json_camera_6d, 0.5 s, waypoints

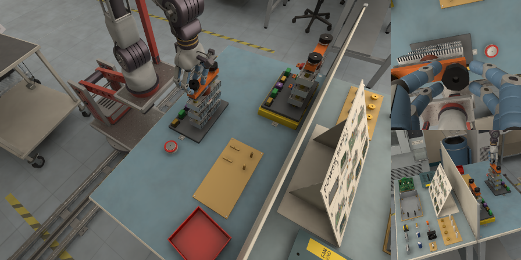R -8 -155 725, 8 57 82, -67 64 -37, 38, tips 19 -27 147, 18 27 146, -18 28 147, -18 -28 147. Camera 766, -8 -57 -82
{"arm": {"position": [-0.008, -0.155, 0.725], "rotation": [0.736, 0.518, -0.435, -0.671, 0.640, -0.374], "gripper": 0.038, "thumb": [0.019, -0.027, 0.147], "index": [0.018, 0.027, 0.146], "middle": [-0.018, 0.028, 0.147], "ring": [-0.018, -0.028, 0.147]}}

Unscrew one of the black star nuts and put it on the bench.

{"arm": {"position": [-0.008, -0.155, 0.725], "rotation": [0.533, 0.668, -0.520, -0.842, 0.481, -0.245], "gripper": 0.017, "thumb": [0.019, -0.016, 0.146], "index": [0.018, 0.017, 0.146], "middle": [-0.018, 0.017, 0.146], "ring": [-0.018, -0.017, 0.146]}}
